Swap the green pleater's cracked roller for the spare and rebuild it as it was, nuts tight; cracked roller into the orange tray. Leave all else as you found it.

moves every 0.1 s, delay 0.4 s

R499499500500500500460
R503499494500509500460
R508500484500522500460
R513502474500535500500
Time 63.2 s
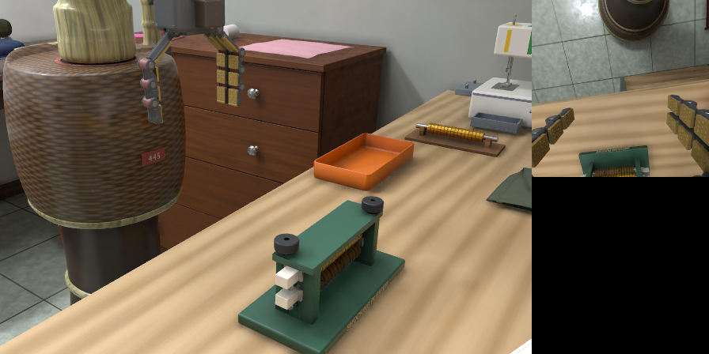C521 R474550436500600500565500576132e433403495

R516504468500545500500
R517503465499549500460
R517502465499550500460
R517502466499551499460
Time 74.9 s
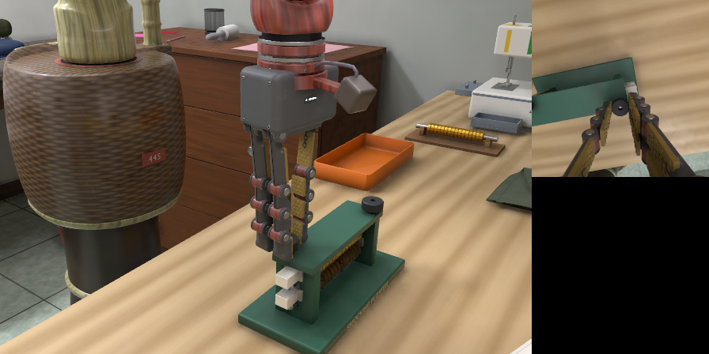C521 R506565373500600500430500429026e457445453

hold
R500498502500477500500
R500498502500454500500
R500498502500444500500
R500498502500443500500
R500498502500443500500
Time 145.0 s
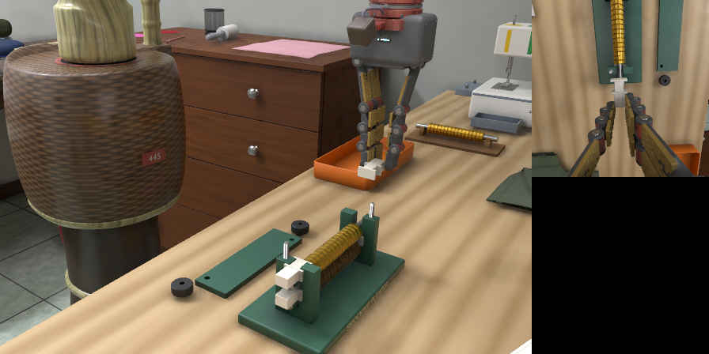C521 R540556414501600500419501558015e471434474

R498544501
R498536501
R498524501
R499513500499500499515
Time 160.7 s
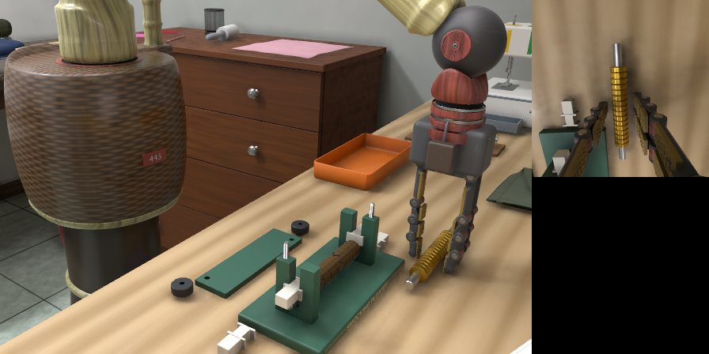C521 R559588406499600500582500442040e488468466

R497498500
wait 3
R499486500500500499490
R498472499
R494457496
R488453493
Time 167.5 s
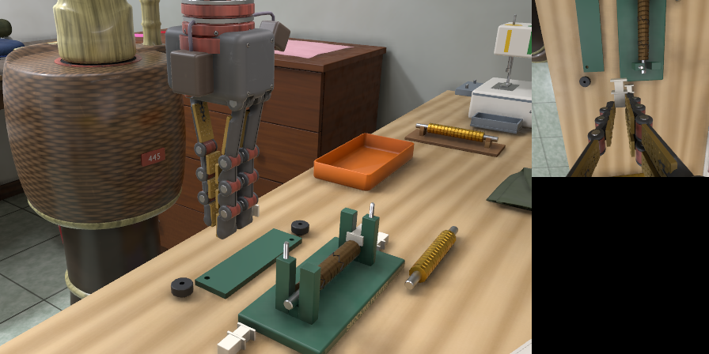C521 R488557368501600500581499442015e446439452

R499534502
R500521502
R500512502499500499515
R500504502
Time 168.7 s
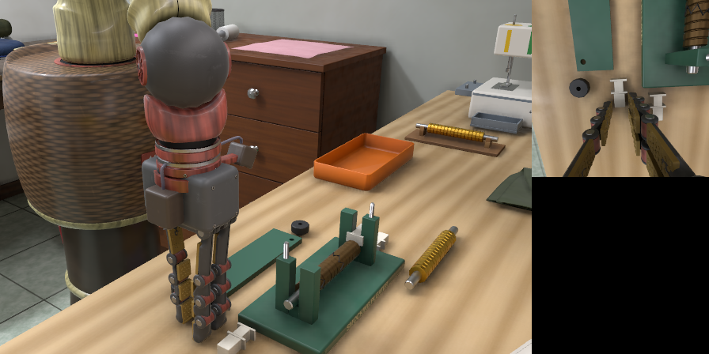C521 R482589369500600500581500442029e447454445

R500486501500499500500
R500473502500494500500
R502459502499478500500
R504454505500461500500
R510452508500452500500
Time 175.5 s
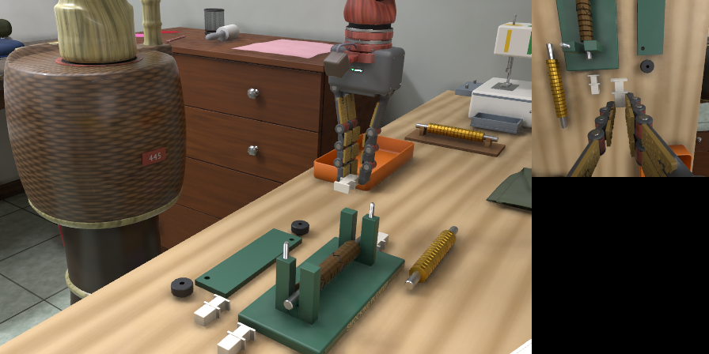C521 R534571429499600500418499558015e472432480

R499505500
hold
hold
hold
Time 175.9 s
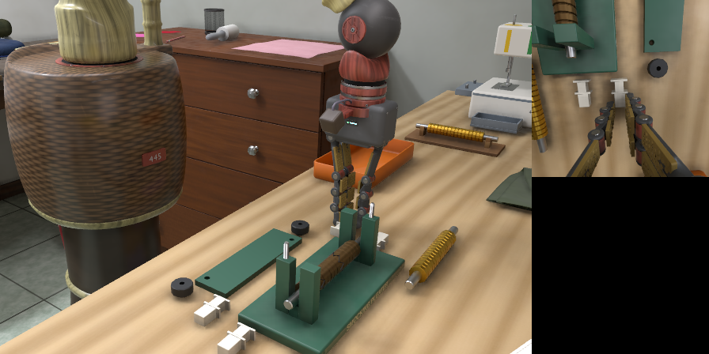C521 R534587429500600500419500558015e477442476

hold
hold
hold
hold
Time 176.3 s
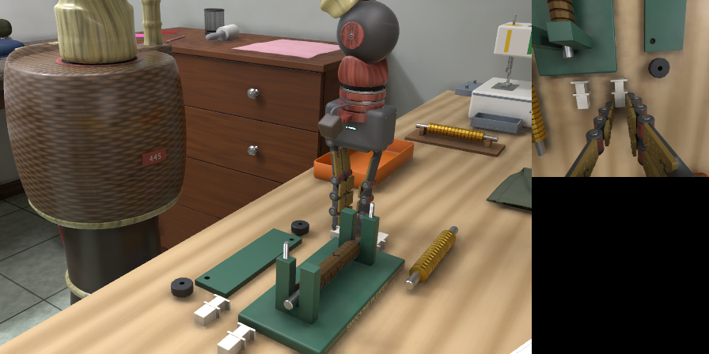C521 R534588429500600500419500559022e477443476

hold
R499487500499500500510
R498473499
R498459495
R495453491
R493453481
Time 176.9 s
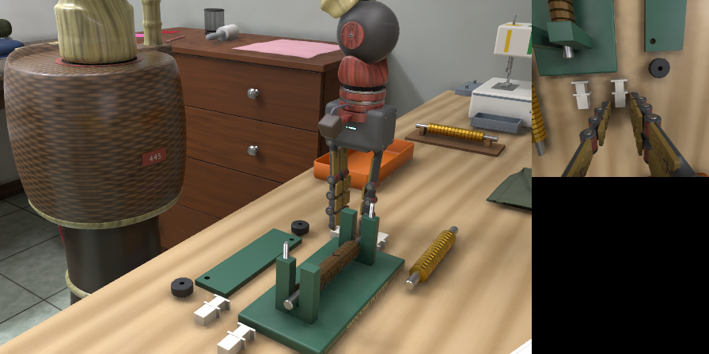C521 R534588429500600500419500559030e477443476

R490459472
R488470463
R486481456
R484491452
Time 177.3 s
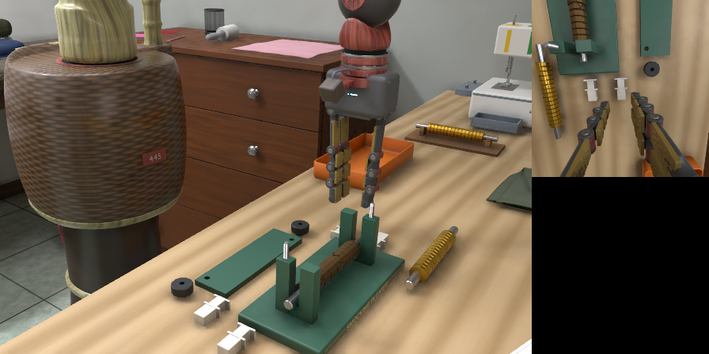C521 R533574427500600499419501559037e472435479

R484497451
R484503453
R485506456
R488511468
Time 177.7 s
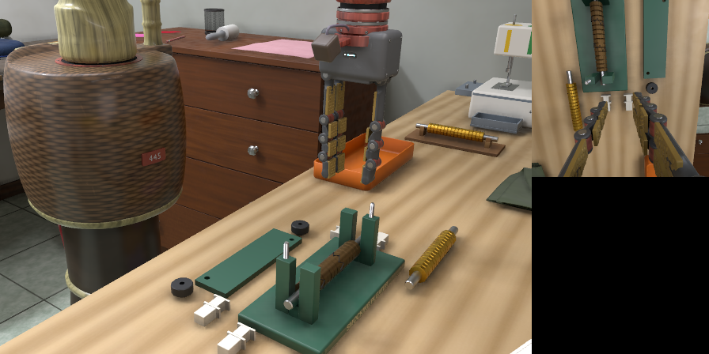C521 R529561412500600500419500559040e467432474

R493513481
R497508493
hold
hold
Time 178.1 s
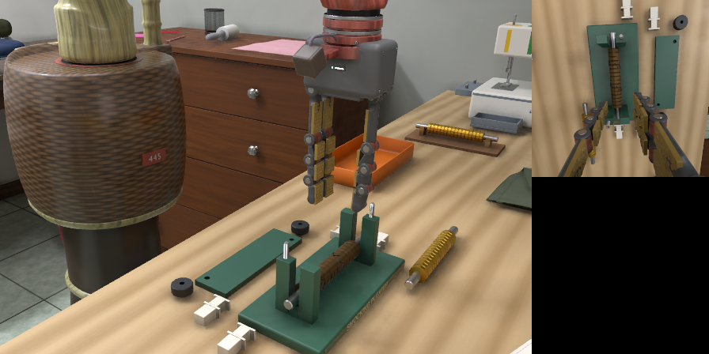C521 R522562392500600500419500558040e465440463

hold
hold
hold
R500499501
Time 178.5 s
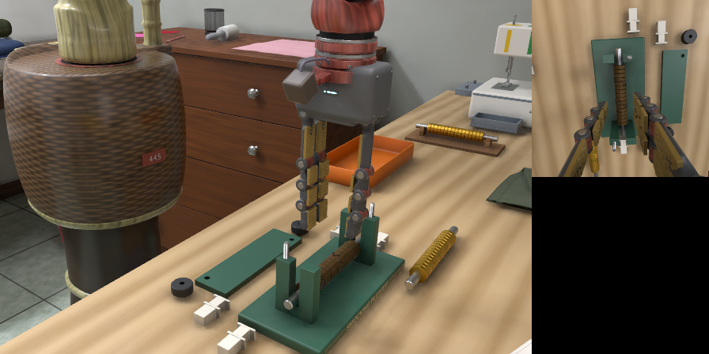C521 R521566386500600500419500558040e464444459

R500498502
R500498502
hold
hold
R499509501
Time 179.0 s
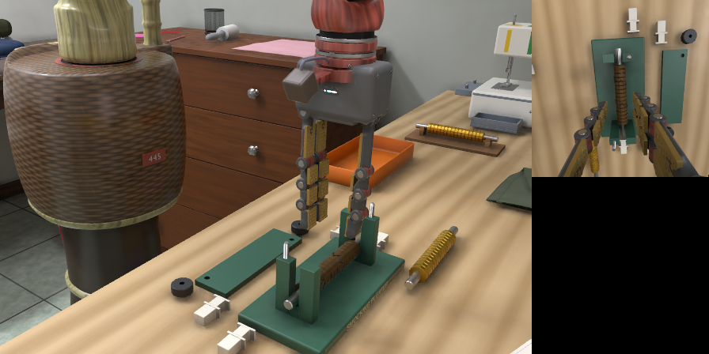C521 R521566386500600500419500559040e464444459

R498520501
R498530501501500500500
R499531500
R499526501
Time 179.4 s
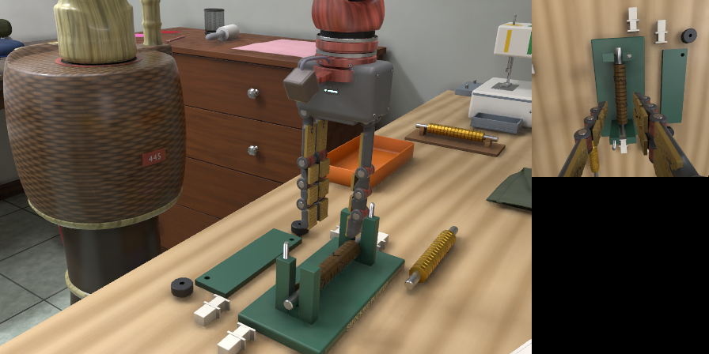C521 R521566386500600499419500559040e465444459

R499516501
R499505501
hold
R499498502
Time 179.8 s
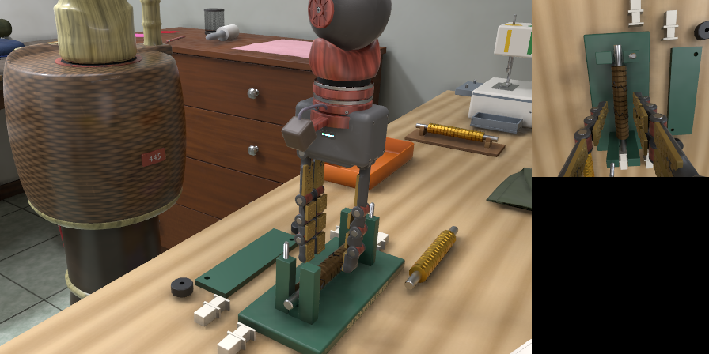C521 R521579386500600501419499559040e466451456

R500499502500500500474
R500499501
hold
hold
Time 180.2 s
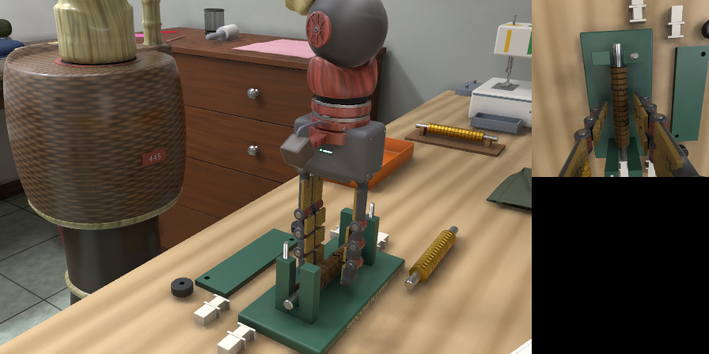C521 R521582386500600500419500559040e467453455

hold
hold
hold
hold
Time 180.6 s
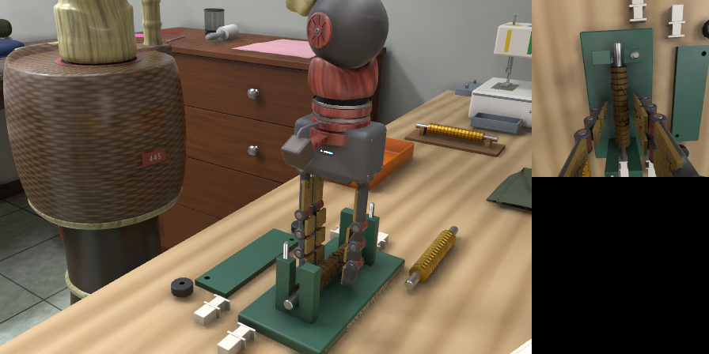C521 R521582386500600500419500559040e467454455

hold
hold
hold
hold
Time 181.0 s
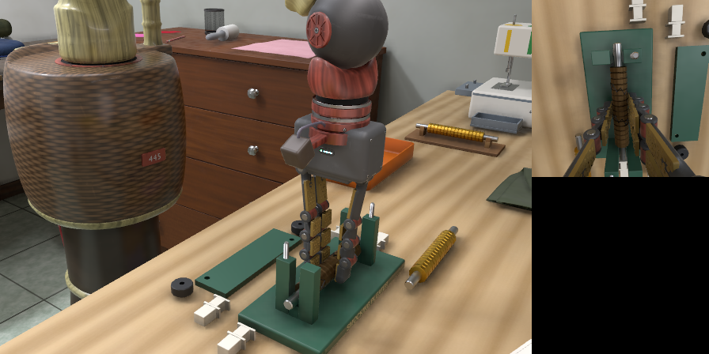C521 R521582386500600500419500558023e467454455

hold
hold
R499486501
R499473501
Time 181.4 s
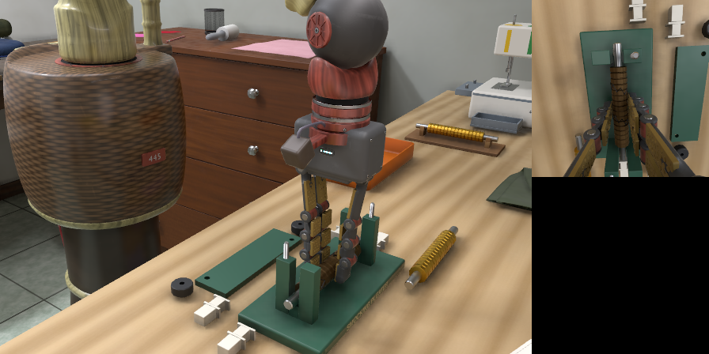C521 R521582386500600500419500558023e467454455

R499460501
R500454501
R500451502
R501452507
R507465524
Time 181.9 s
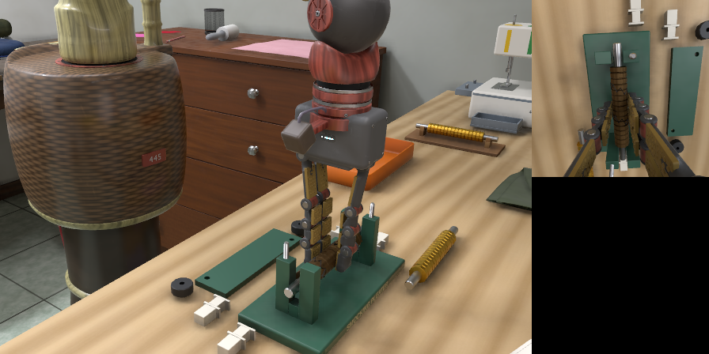C521 R521576386500600501419500559023e466451457

R512483543500499500500
R515495554
R516495554
R514496554
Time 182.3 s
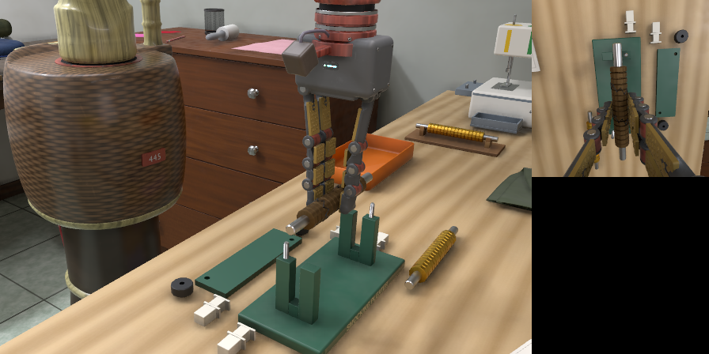C521 R521557388500600500419500559023e463440461

R513496553
R513496552
R514496552
R514497553
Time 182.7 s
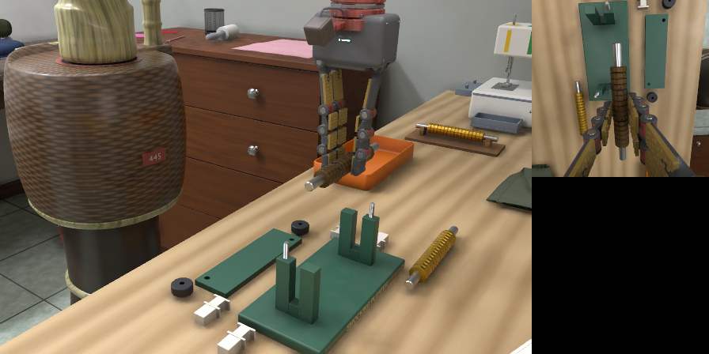C521 R527556410500600500418500558023e464430473

R514497553500499500500
R513497552
R513497552
R513497551
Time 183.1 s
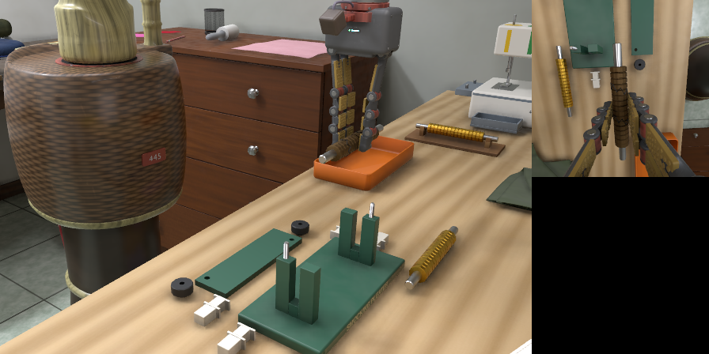C521 R534556433500600500418500558023e466424485

R513499551
R513500552501499500500
R513500552
R513502552
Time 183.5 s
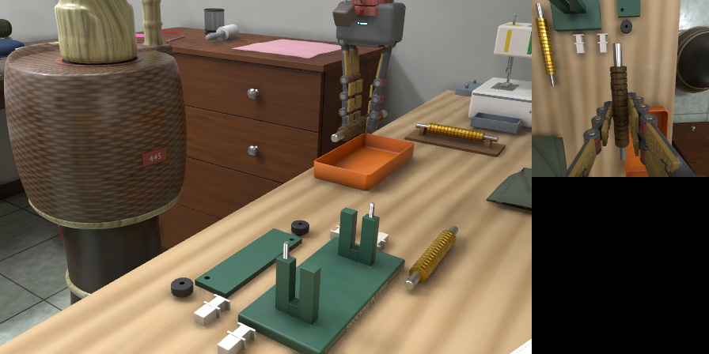C521 R540556456500600499418501557023e469420496

R512507549
R509519537
R505531523
R502533510
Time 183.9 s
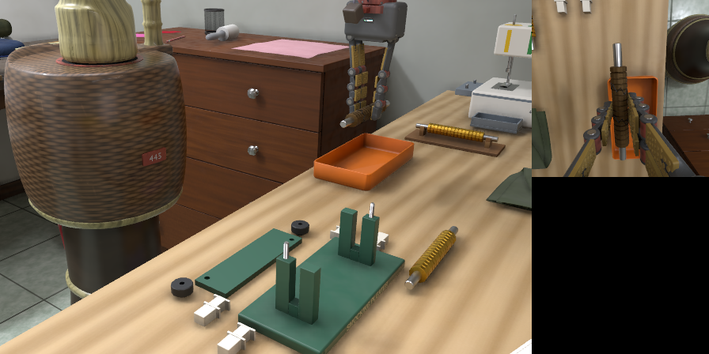C521 R546557478500600499418500557023e471419507

R500526501
R498512499
Re510503497
hold
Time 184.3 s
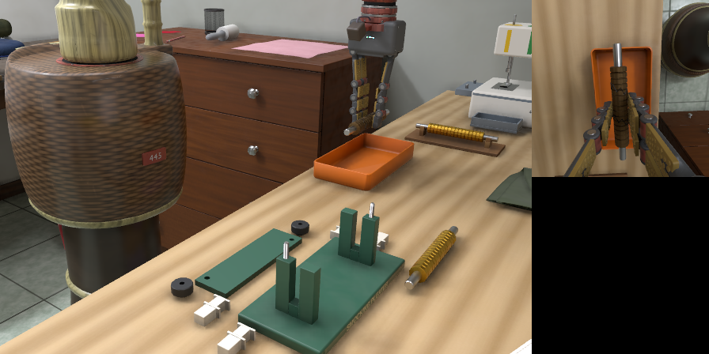C521 R550568493499600500418500557023e477423513

hold
R503506505
R506515510
R504525509
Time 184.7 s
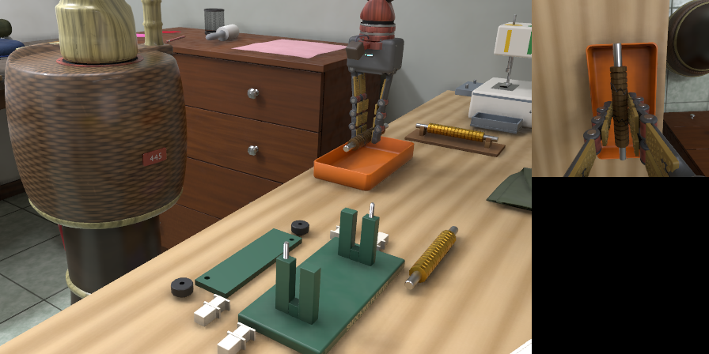C521 R550573493500600500418500557023e481426512

R501527503500501500500
R498521499
R498512499500500499517
hold
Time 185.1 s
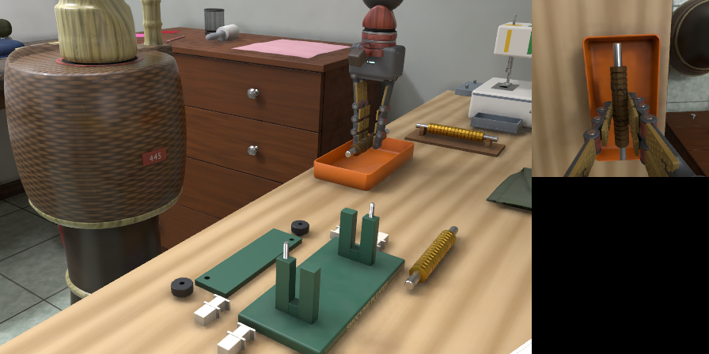C521 R552578495500600500417500557023e484429513

R497499501
R498498500
hold
hold
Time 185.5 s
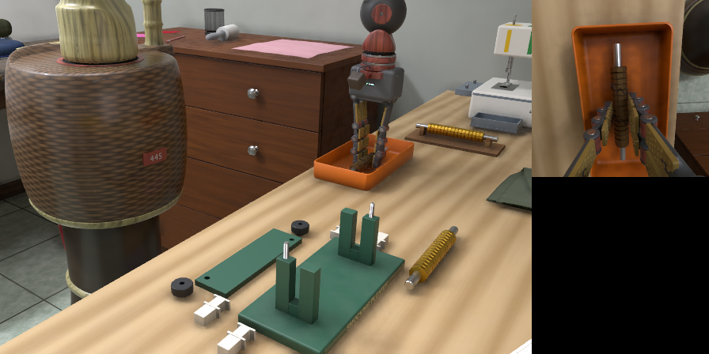C521 R552587495500600500418500557023e488435512

hold
hold
hold
hold
hold
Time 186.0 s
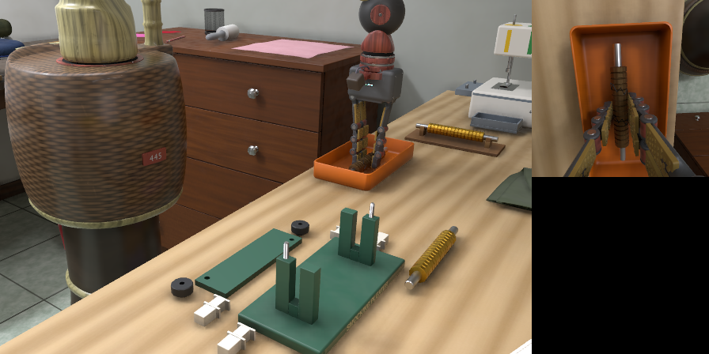C521 R552587496500600500418500557023e488435512

hold
hold
hold
hold
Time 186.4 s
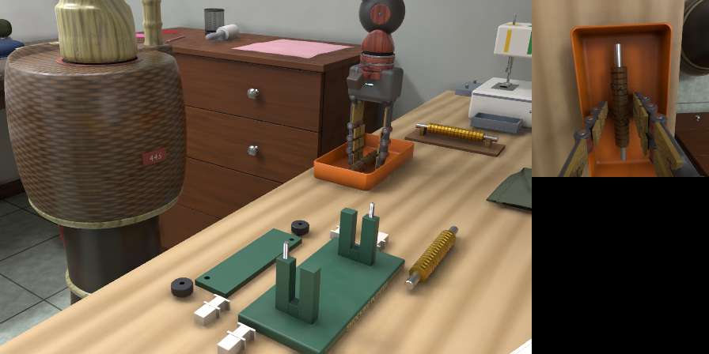C521 R552587496500600500418500557040e488435512

hold
R498498499
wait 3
R499484500
R501471502500499500500
R511465508500491499500
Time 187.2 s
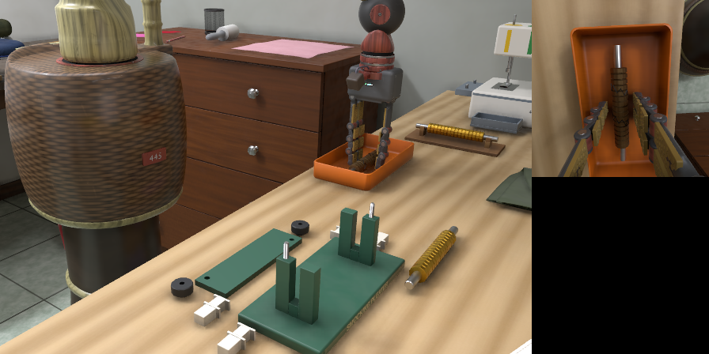C521 R552587495500600500418500557040e488435512

R523469517500481500500
R536479525500473500500
R543492530500468500500
R546499532500466500500
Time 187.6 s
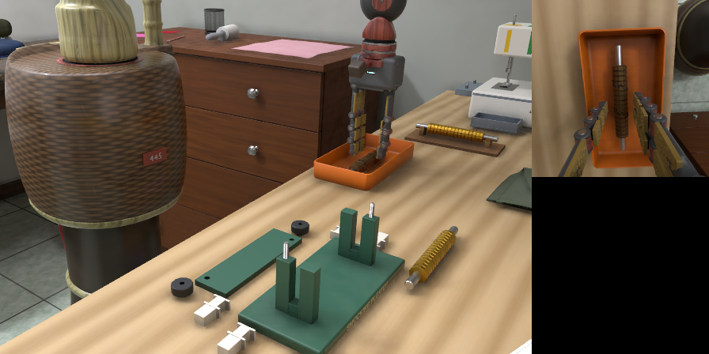C521 R552580496500600500417500555040e486432513

R546499532501465500500
R544498532501465500500
R544498531501466499500
R545499532501466498500
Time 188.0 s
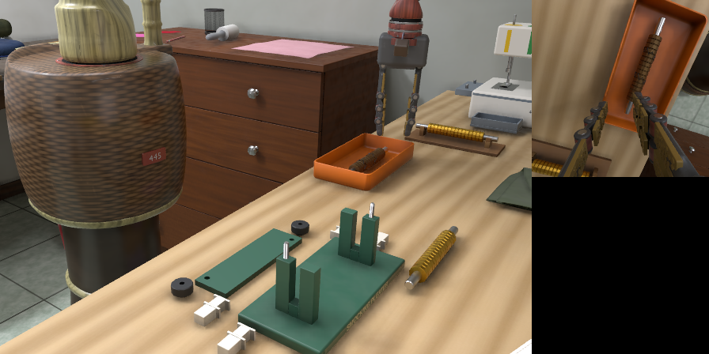C521 R568573507500600500401500517040e490432519

R545500532501466498500
R545501531500466499500
R543502530500468499500
R534504525501474499500
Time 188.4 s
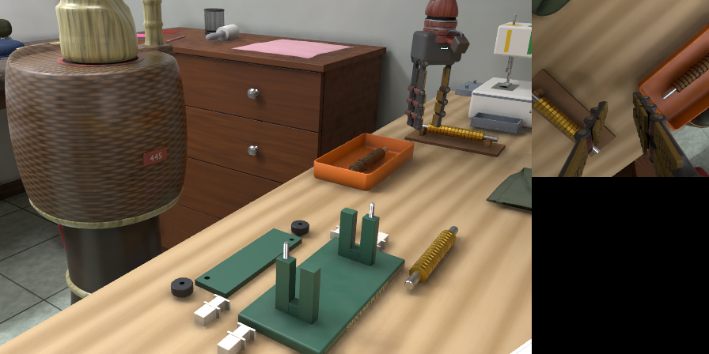C521 R588573521499600500406499466040e500443526

R523505517501482499500
R510502508501490498500
hold
R498496499
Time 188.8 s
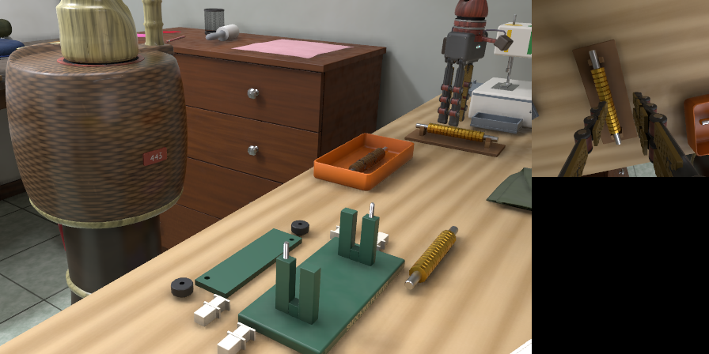C521 R608575534499600500433499426040e510460533

hold
R498500500
R494507500
R489514501499499500500
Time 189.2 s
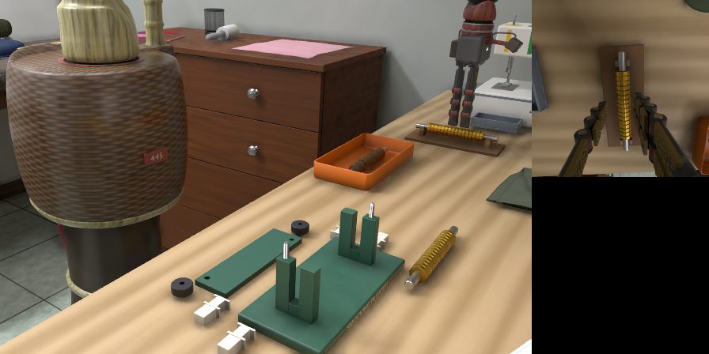C521 R612576538500600500443500418040e514467535

R490516500
R495513500
R498506499
hold
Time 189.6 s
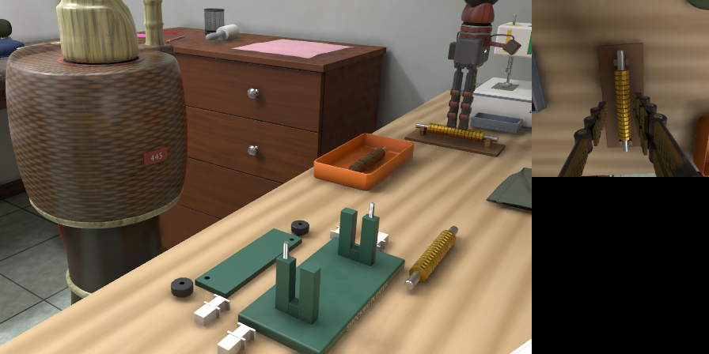C521 R611579538500600500443500418040e513467535

hold
R498498500500500500474
hold
hold
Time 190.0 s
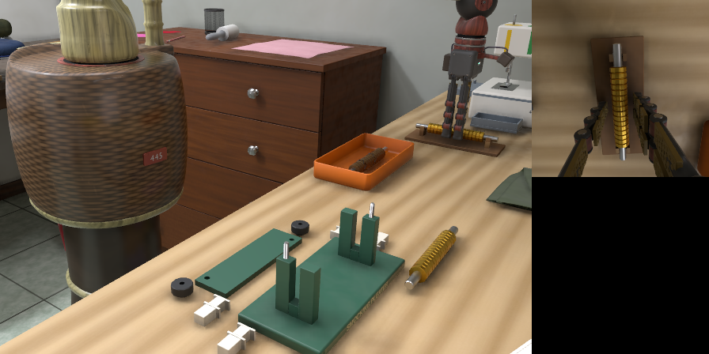C521 R610584538500600500443500418040e514469536

hold
R498497500
hold
hold
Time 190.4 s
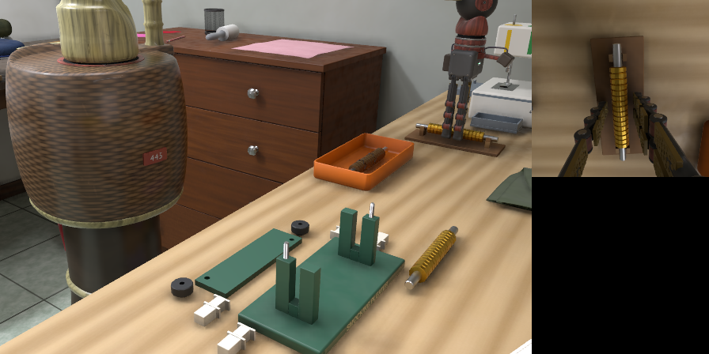C521 R610584538500600500443500418040e514469536

hold
hold
hold
hold
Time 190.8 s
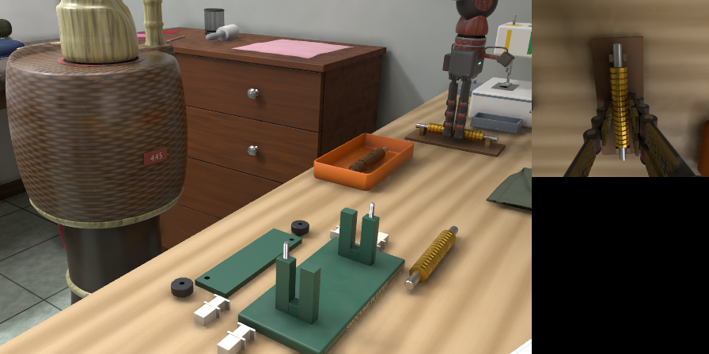C521 R610584538500600500443500418023e514469536

hold
R498484500
R497470498501501500500
R493456489501505499500
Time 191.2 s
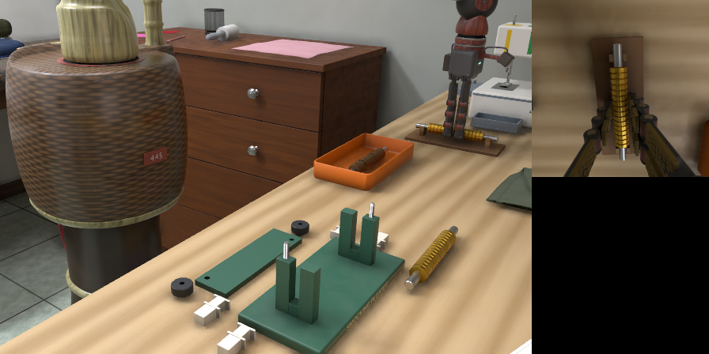C521 R610584538500600499443499418023e514469536

R484453477500510500500
R478460465500513500500
R474472457500514500500
R471482454500514500500
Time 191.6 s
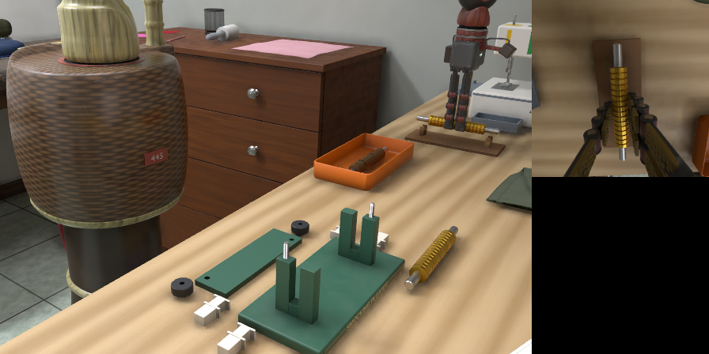C521 R609577537500600500442500418023e513465535

R471485453500514501500
R470487453500515501500
R470490452499515501500
R470491452499514500500
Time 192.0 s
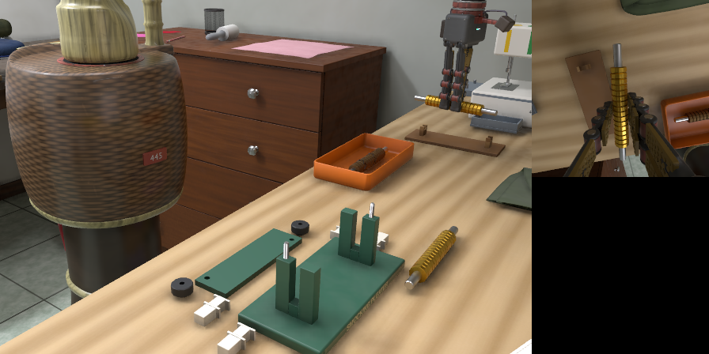C521 R600564521501600500428501431023e505449528

R470492452499514500500
R469492452500514500500
R469494452500514501500
R470495451500514501500
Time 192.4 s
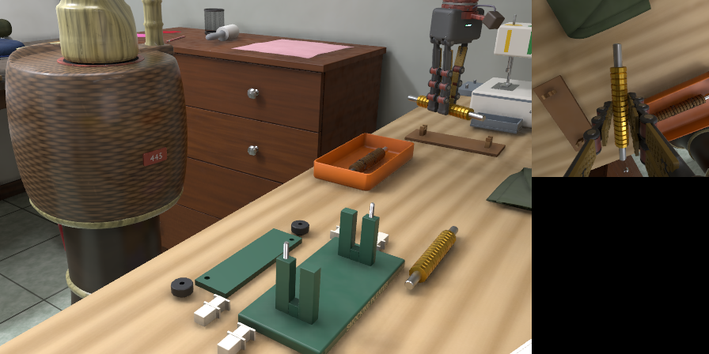C521 R588560501500600500414500448023e497440518

R470495451499515500500
R470496452499515500500
R470496453499514500500
R470497452500514501500
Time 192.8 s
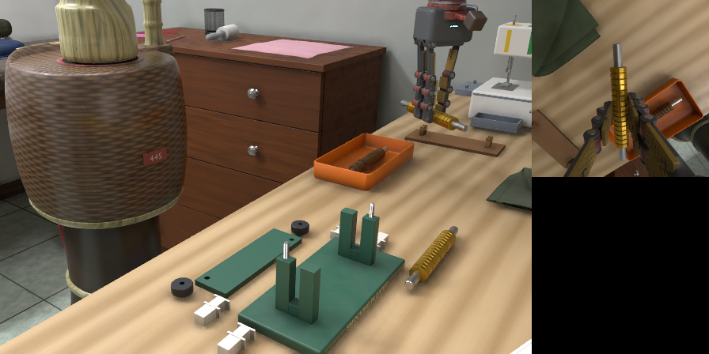C521 R575559480500600501405500467023e490434508

R470496452500514501500
R470497452500514500500
R470497452499514500500
R469497452499514500500
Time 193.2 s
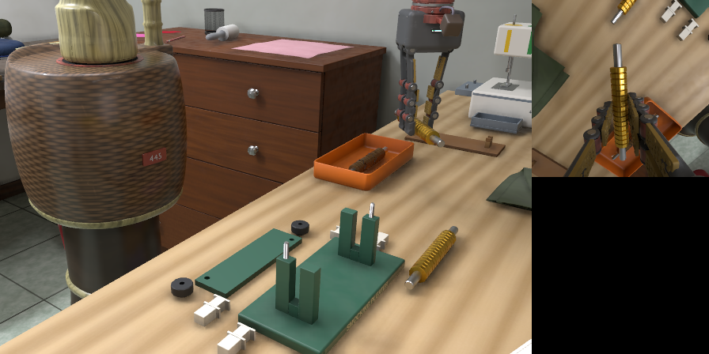C521 R563559459501600500401501488023e484431499

R470496452499514500500
R470497452500514500500
R470497452500515500500
R470498452499515500500
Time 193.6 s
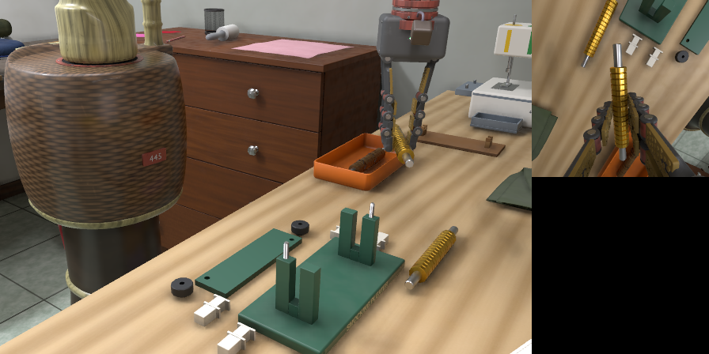C521 R551559438500600501400500510023e478431488

R470498452499514500500
R470498452499514500500
R470498452499514500500
R471499453500514501500
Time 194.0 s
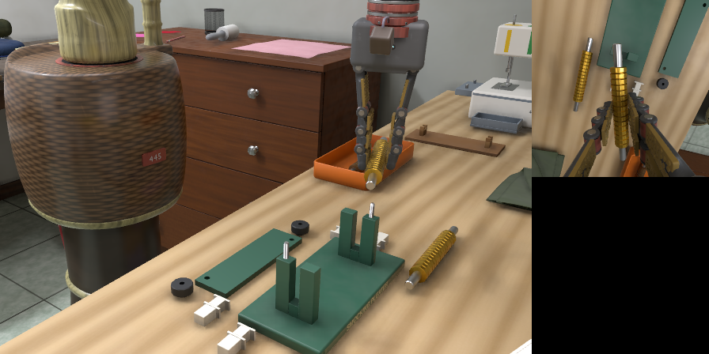C521 R538559417501600501405500531023e472433478

R473502457500513501500
R482510472499508500500
R492516490
R499511501
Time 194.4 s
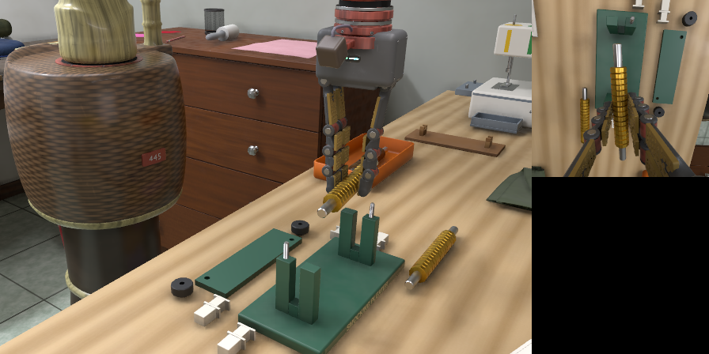C521 R526559396501600500414500550023e466436467

R501502503
R501496502
hold
hold
